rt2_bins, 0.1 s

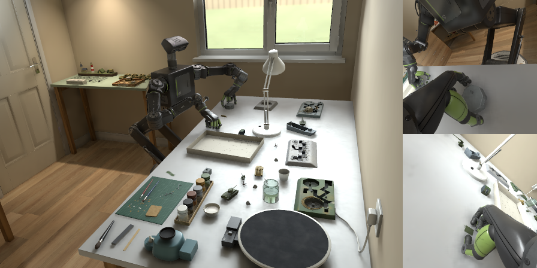R 445 -158 745, 0 0 -100, 100 6 0, 15, tips 17 26 106, 17 68 107, 6 43 74, -10 40 66, -21 39 59. L 338 219 779, 1 0 -100, 52 85 0, 85, tips 15 3 124, 24 -96 125, 6 -97 125, -10 -40 66, -21 -39 59. Base. Camera 1522 -1709 1567, -55 73 -41, 81 58 -7

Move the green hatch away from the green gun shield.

0 128 128 128 128 128 128 219 128 130 127 128 126 129 128 128 128 128 128 128 128 128 128 128 128 128 128 128 128 30 128 128 128 128 128 128 128 128 128 128 128 128 128 128 128 128 128 128
